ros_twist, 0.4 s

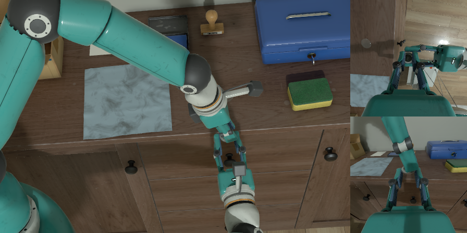R 539 317 64, -8 100 -1, 100 8 0, 30. L 543 322 98, 29 3 -96, 9 -100 0, 16. Camera 494 -264 1080, -6 54 -84, 100 -3 -9

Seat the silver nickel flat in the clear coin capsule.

right_twist: {linear: {x: 0.000, y: 0.000, z: 0.000}, angular: {x: 0.00, y: 0.00, z: 0.00}}
right_gripper: {position: 0.021}
left_twist: {linear: {x: 0.000, y: -0.001, z: 0.000}, angular: {x: 0.00, y: 0.00, z: 0.00}}
left_gripper: {position: 0.026}
